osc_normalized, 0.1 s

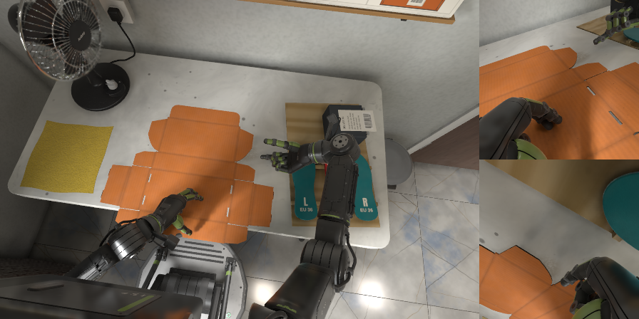R 480 -233 93, 3 100 -1, -8 -1 -100, 62, tips 15 -5 124, 15 99 125, 6 44 75, -10 40 66, -22 39 60. L 269 -42 28, -2 -42 -91, -100 8 -2, 88, tips 15 5 125, 24 -98 125, 6 -99 125, -10 -40 66, -22 -39 60. Base. Camera 173 -187 809, 35 4 -94, 14 -99 1

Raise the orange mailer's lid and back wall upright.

[0.000, 0.000, 0.000, 0.000, 0.000, 0.000, -0.28, 0.000, 0.000, 0.000, 0.000, 0.000, 0.000, 0.000, 0.000, 0.000, 0.000, 0.000, 0.000, 0.000, 0.000, 0.000, -0.001, -0.011, -0.029, 0.008, -0.011, -0.014, -0.84, 0.000, 0.000, 0.000, 0.000, 0.000, 0.000, 0.000, 0.000, 0.000, 0.000, 0.000, 0.000, 0.000, 0.000, 0.000, 0.000, 0.000, 0.000]
